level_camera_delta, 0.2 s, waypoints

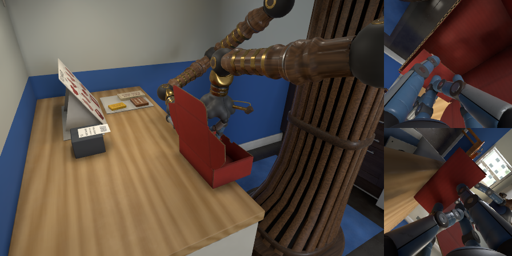R 6 460 852, 46 29 -84, 13 -96 -26, 0, tips 0 29 160, 32 5 190, -1 37 191, -32 4 190. L 74 433 756, -9 99 10, 48 13 -87, 0, tips 0 -27 161, 32 -5 189, -1 -36 190, -32 -3 190. Base. Camera 1382, 1 46 89, 100 -1 0

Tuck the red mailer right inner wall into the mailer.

R501500499t500500499i503500500m500496499r500500500 L502521497518501507500t500497498i501500500m500499500r500500500 B500500500
